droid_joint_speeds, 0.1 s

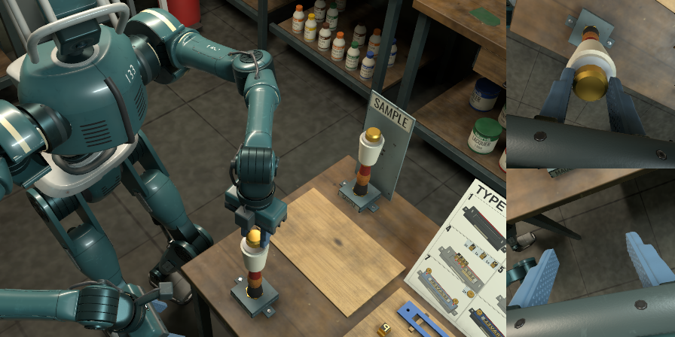R joints 78 61 -74 97 -77 72 -39, 503 -238 158, 16 48 -86, 95 -31 0, 72. L joints 104 0 -90 53 -79 98 148, 541 -23 248, 0 -1 -100, 100 7 0, 35. Torso joints 381. Base. Camera 930 -503 1168, -41 50 -76, 77 63 0

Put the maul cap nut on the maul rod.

[0.00, 0.00, 0.00, 0.00, 0.00, 0.00, 0.00, 0.34, -0.05, 0.06, 0.10, 0.08, -0.07, -0.02, -1.98, 1.00, 0.000, 0.000, 0.000, 0.00]
